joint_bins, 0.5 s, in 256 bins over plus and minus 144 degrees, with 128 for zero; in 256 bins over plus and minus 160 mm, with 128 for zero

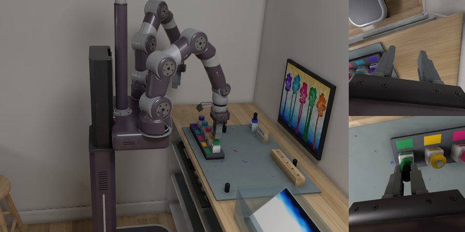R joints -22 8 41 102 0 29 20, 361 -63 117, 0 0 -100, -4 100 0, 19. L joints 45 -3 23 121 0 39 -72, 256 387 204, 0 0 -100, 45 89 0, 46. Torso joints 699. Base. Camera -152 -1610 898, 18 90 -40, 98 -18 4

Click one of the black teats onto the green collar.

128 130 129 127 128 126 128 3 128 128 128 128 128 128 128 126 128 128 128 128
